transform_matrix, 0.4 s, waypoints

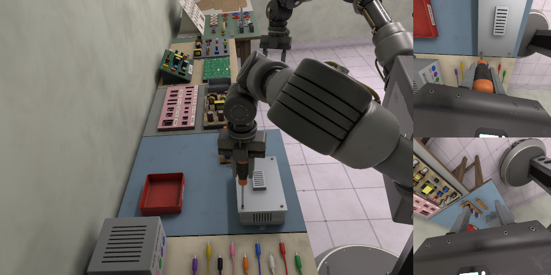R 478 -412 232, 4 34 -94, -99 12 0, 55. L 491 154 215, 1 0 -100, -100 -6 -1, 29. Camera 372 720 782, 27 -74 -61, -96 -27 -10
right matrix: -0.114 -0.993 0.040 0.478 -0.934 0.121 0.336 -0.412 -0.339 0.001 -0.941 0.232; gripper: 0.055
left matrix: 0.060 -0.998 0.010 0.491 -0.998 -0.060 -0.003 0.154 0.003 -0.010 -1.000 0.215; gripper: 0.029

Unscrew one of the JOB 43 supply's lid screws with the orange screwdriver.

right matrix: -0.112 -0.993 0.036 0.479 -0.933 0.117 0.341 -0.412 -0.342 0.004 -0.940 0.233
left matrix: 0.837 -0.548 0.003 0.492 -0.548 -0.837 0.002 0.151 0.001 -0.003 -1.000 0.214; gripper: 0.000
